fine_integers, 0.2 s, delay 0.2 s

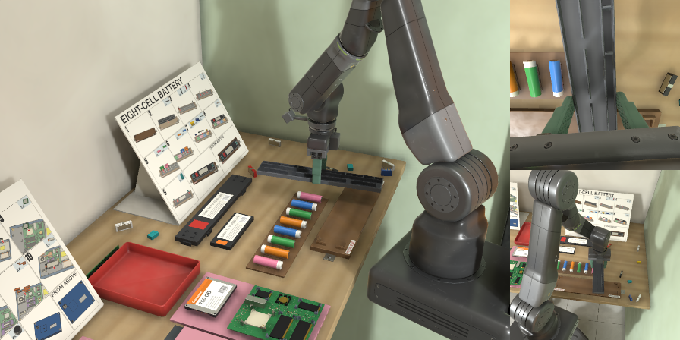R 451 -111 76, 0 0 -100, 37 -93 0, 58. Base. Camera -291 1043 842, 56 -67 -49, -77 -64 -1
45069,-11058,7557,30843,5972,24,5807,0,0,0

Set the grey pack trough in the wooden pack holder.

41965,-10608,7401,28690,12824,25,4851,-2,0,0
